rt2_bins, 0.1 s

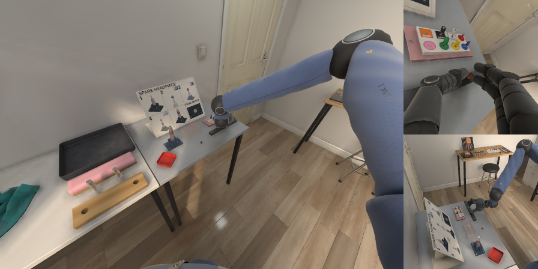R 921 -88 50, 80 -16 -57, 22 -81 54, 11, tips 0 -18 177, 15 16 178, -15 16 178. Base. Camera 141 5 598, 75 7 -66, 9 -100 0

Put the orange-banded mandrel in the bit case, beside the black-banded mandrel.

0 128 128 128 128 128 128 235 128 128 128 128 128 128 128 128 128 128 128 128
